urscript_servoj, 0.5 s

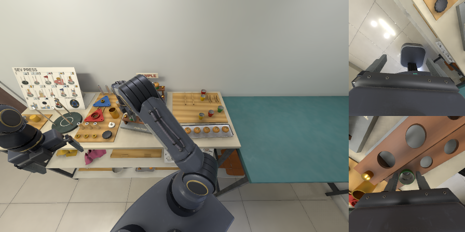R joints -25 55 -37 70 12 62 79, 587 -172 79, -1 1 -100, -99 -11 1, 49. L joints -22 16 -2 96 -19 76 26, 420 149 250, 0 0 -100, 0 -100 0, 110. Torso joints 538. Base. Head -41 50. Camera 31 -50 687, 48 -42 -77, -66 -75 0
servoj([-0.4378, 0.9674, -0.6508, 1.2214, 0.2063, 1.0907, 1.3868]) # right
rq_move(141) # right
servoj([-0.3876, 0.2732, -0.0370, 1.6716, -0.3275, 1.3341, 0.4509]) # left
rq_move(0) # left
set_torso([0.538])
set_base([0.000, 0.000, 0.0000])
set_head([-0.7158, 0.8741])

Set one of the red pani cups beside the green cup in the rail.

servoj([-0.4640, 0.7771, -0.6948, 1.2853, 0.1343, 1.1981, 1.3104]) # right
